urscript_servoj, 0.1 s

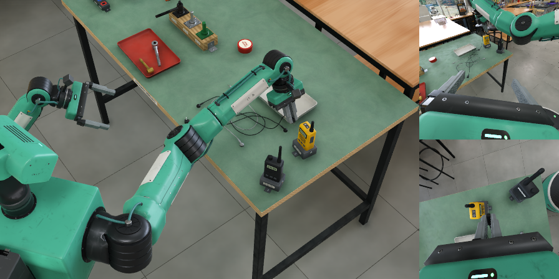R joints 74 -1 50 51 -70 -103 -93, 724 -530 1037, -15 -31 -94, -77 63 -9, 9. L joints 39 23 -27 121 -109 74 -28, 542 16 1124, 27 -86 -43, -95 -18 -24, 110. Torso joints 669. Camera -493 -654 2446, 59 20 -78, 28 -96 -3
servoj([1.2961, -0.0125, 0.8649, 0.8907, -1.2288, -1.7950, -1.6250]) # right
rq_move(234) # right
servoj([0.6824, 0.4072, -0.4683, 2.1140, -1.8961, 1.2911, -0.4868]) # left
rq_move(0) # left
set_torso([0.669])

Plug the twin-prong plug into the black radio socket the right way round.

servoj([1.1733, -0.1278, 0.7586, 1.0316, -1.3772, -1.7828, -1.6913]) # right
rq_move(255) # right
servoj([0.6838, 0.4075, -0.4673, 2.1150, -1.8957, 1.2921, -0.4849]) # left
set_torso([0.668])
